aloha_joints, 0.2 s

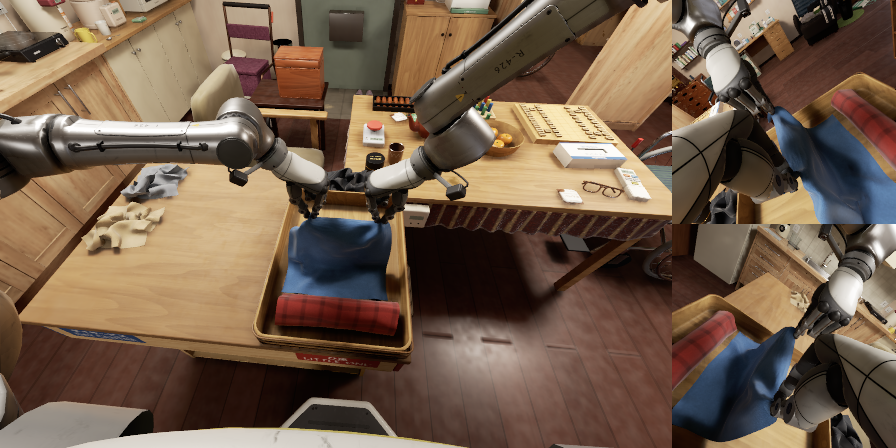R joints 123 38 -138 107 -152 -18 -103, 532 -66 174, 0 0 -100, 9 100 0, 0, tips 17 41 134, 18 55 135, 7 49 68, -11 47 60. L joints 70 61 -72 123 92 -48 -14, 536 90 175, 0 0 -100, -5 100 0, 0, tips 17 -42 135, 18 -56 136, 7 -49 67, -11 -46 60. Torso joints 743. Base. Camera 133 6 637, 63 4 -78, 7 -100 0
[1.226, 1.063, -1.265, 2.153, 1.613, -0.832, -0.248, 0.00, 0.017, -0.042, 0.135, 0.018, -0.056, 0.136, 0.007, -0.049, 0.067, -0.011, -0.046, 0.060, 2.154, 0.660, -2.411, 1.865, -2.656, -0.315, -1.803, 0.00, 0.017, 0.041, 0.134, 0.018, 0.055, 0.135, 0.007, 0.049, 0.068, -0.011, 0.047, 0.060, 0.743, 0.000, 0.000, 0.000]

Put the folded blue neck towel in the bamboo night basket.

[1.219, 1.069, -1.269, 2.172, 1.595, -0.827, -0.232, 0.00, 0.022, -0.082, 0.114, 0.026, -0.019, 0.114, 0.007, -0.049, 0.067, -0.011, -0.046, 0.060, 2.152, 0.665, -2.406, 1.885, -2.652, -0.297, -1.812, 0.00, 0.021, 0.079, 0.115, 0.025, 0.020, 0.114, 0.007, 0.048, 0.068, -0.011, 0.047, 0.060, 0.743, 0.000, 0.000, 0.000]
